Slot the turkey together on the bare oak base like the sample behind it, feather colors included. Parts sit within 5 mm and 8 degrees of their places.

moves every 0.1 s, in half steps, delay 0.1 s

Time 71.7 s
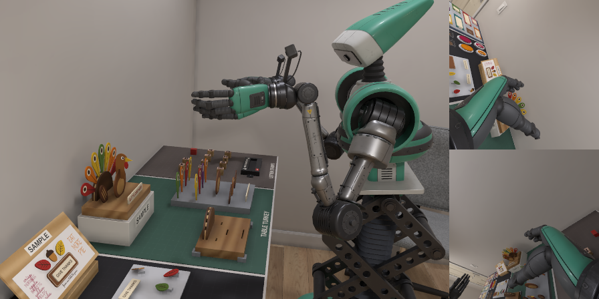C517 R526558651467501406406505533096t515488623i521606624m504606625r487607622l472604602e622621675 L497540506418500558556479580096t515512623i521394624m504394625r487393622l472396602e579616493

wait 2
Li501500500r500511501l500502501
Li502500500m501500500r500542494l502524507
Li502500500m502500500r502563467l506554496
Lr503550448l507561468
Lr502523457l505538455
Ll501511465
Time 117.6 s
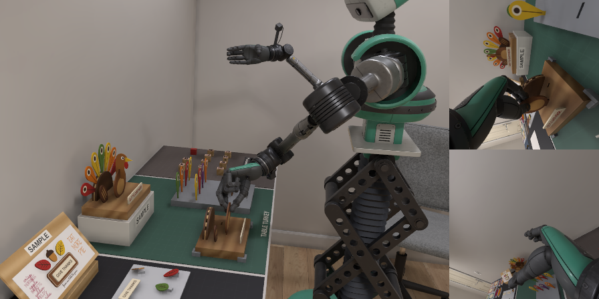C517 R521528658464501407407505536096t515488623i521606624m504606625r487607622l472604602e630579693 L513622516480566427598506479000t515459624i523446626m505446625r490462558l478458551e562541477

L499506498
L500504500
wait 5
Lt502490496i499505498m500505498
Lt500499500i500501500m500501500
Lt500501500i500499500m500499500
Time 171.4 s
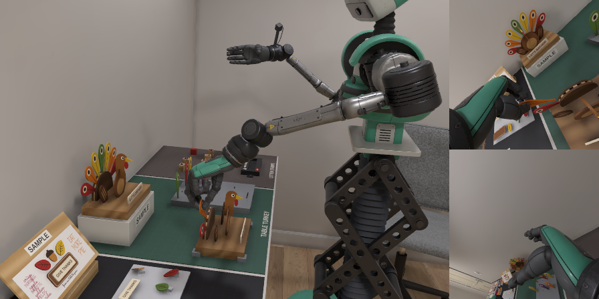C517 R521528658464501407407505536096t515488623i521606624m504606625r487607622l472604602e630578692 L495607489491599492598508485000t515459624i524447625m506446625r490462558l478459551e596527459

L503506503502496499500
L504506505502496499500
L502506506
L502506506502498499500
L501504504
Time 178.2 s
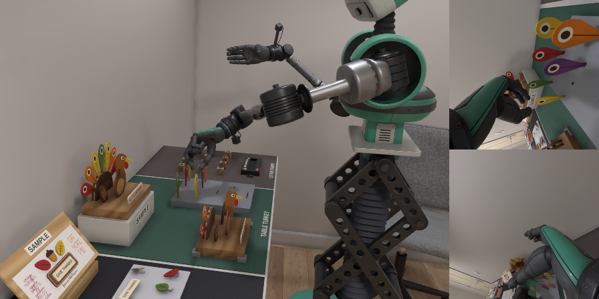C517 R521528658464501407407505536096t515488623i521606624m504606625r487607622l472604602e630578692 L487611565482565426598501478014t515468625i524439626m506439625r490460566l478461559e541550517

L503528497502500506500
L503538497501502504500
L502540499
L500534500501500502500
L500524500e500506508
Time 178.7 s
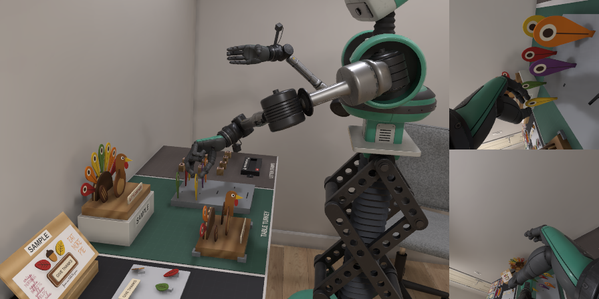C517 R521528658464501407407505536096t515488623i521606624m504606625r487607622l472604602e630578692 L488619565480565427597504478014t515468625i524439626m506439625r490460566l478461559e542555518

L500512500
hold
hold
Lt500496500i500504500m500503500
Lt500494500i500506500m500505500
Lt500494500i500506500m500505500
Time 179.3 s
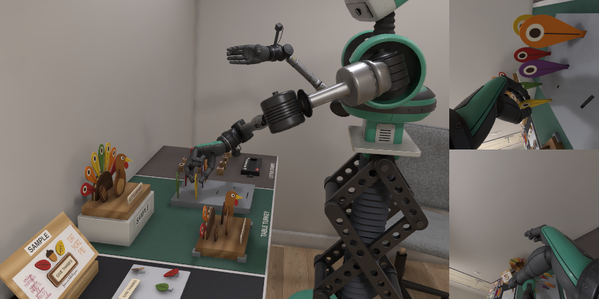C517 R521528658464501407407505536096t515488623i521606624m504606625r487607622l472604602e630579692 L488621565480565427597505478011t515466625i524441626m506440625r490460566l478461559e542555519

Lt500494500i500507500m500505500
Lt500495500i500506500m500505500
Lt500498500m500505500
Lt501493498i499504498m500502499
Lt502485494i498507497m499504497r500500498l500499498
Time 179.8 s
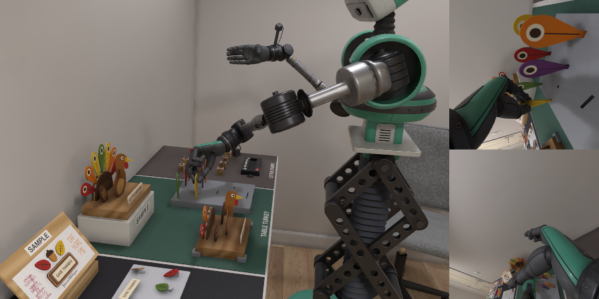C517 R521528658464501407407505536096t515488623i521606624m504606625r487607622l472604602e630579692 L488621565480565427597505478000t515462626i525447626m506446626r490460566l478461559e542555519

Lt503478491i497508496m499506495r500500497l501500497
Lt503478491m499507496r500500497l501499497
Li498507496r500500497l501499498
Lt503479492m500506497r500500497l501499498
Lr500500497l500500498
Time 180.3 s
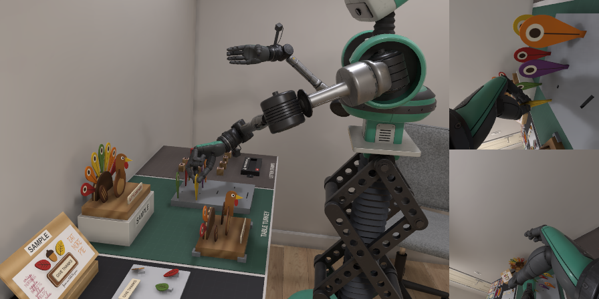C517 R521528658464501407407505536096t515488623i521606624m504606625r487607622l472604602e630579692 L488621565480565427597505478000t515461625i524449626m506447625r490460561l479460555e542555519

hold
Lr500499497l500500498
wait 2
Lr500499498l500499498
L500496500
L500484500
L501468496r499499499l500499499
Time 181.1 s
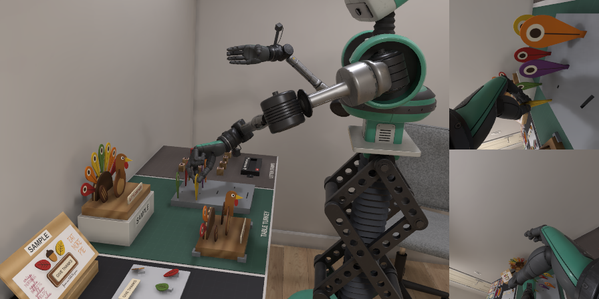C517 R521528658464501407407505536096t515488623i521606624m504606625r487607622l472604602e630579692 L488620565480565427597505478000t515461625i524449626m506447625r490458556l478459551e542554518

L503456480502500499500
L507450460506500498500
L509452433510500497500
L511456409514500498500e530460397
L514462398518500497500e546458386
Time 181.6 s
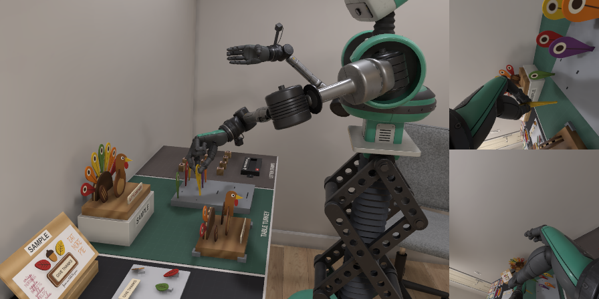C517 R521528658465501407407505535096t515488623i521606624m504606625r487607622l472604602e630578692 L489608551480570432597505478000t514461625i524450625m506446625r490458556l478458551e546546500

L516466393518500497500e561462388
L514468392520498496500e574464392
L514468392520498496500e586462402
L514470392520500496500
L514470392520500496500
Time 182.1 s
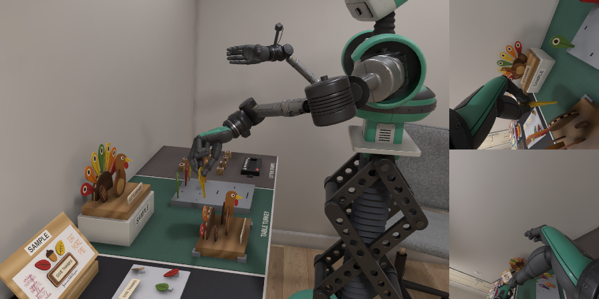C517 R521528658464501407407505535096t515488623i521606624m504606625r487607622l472604602e630578692 L493600523483582446598506479000t514461625i524450625m506446625r490458556l478458551e567536472

L514474398516498497500
L513482409512498499500
L512496428510500499500t504478491i498505497r500499500
L511508447
L509516472504500499500
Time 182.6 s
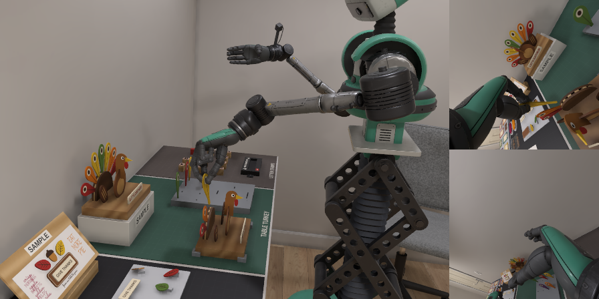C517 R521528658464501407407505535096t515488623i521606624m504606625r487607622l472604602e630578692 L496597502484588455598507480000t514461625i524450625m506446625r490457556l478458551e587530462

L504520493
L501514502
hold
hold
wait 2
Lt505478491r500502501
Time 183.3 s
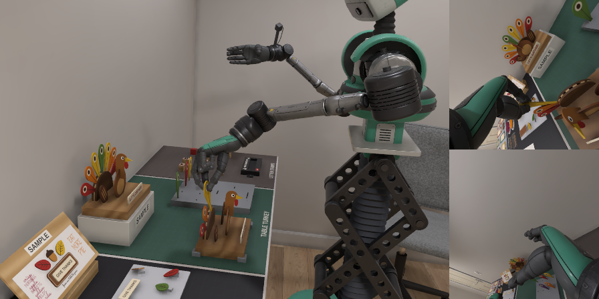C517 R521528658464501407407505536096t515488623i521606624m504606625r487607622l472604602e630578692 L497600501485589456598507480000t514461625i524450626m506446625r490457556l478458551e588530461

Li499504498
Lr500502501
Lr500502501
hold
Lr500502501
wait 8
L500500500500498500500
L500502500500492500500
L501504502501488502500
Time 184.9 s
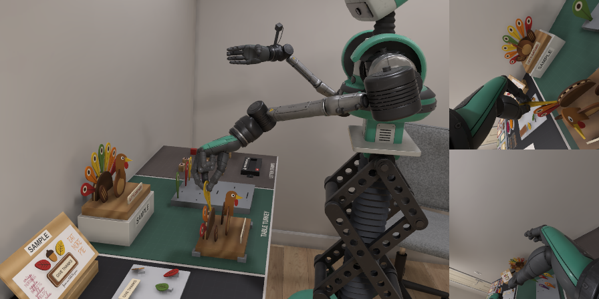C517 R521528658464501407407505536096t515488623i521606624m504606625r487607622l472604602e630578692 L497600501485589456598507481000t514461625i524450626m506446625r490462558l478458551e587530462

L499504502501488502500
L501506502500486500500
L501506502500486500500
L501504502501488502500
L499504502501488502500
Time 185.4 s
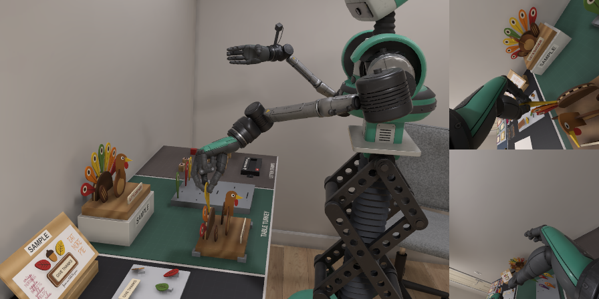C517 R521528658464501407407505536096t515488623i521606624m504606625r487607622l472604602e630578692 L497602501490589455599508494000t514461625i524450626m506446625r490462558l478458551e583532463

L501504502500490500500
L501504502500494500500
L501504502
L501504502
L501504502
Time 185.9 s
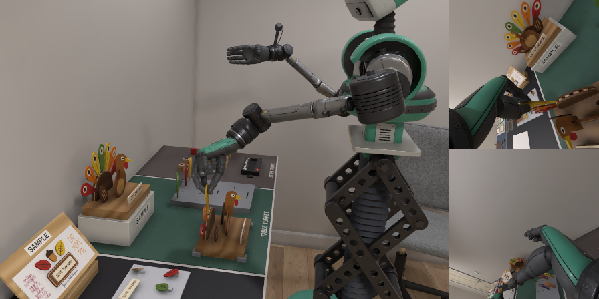C517 R521528658464501407407505536096t515488623i521606624m504606625r487607622l472604602e630578692 L497603502492589455600508500000t514461625i524450626m506446625r490462558l478458551e581532464

L501504502
L501504502
L501506502
L501508502
L501510504
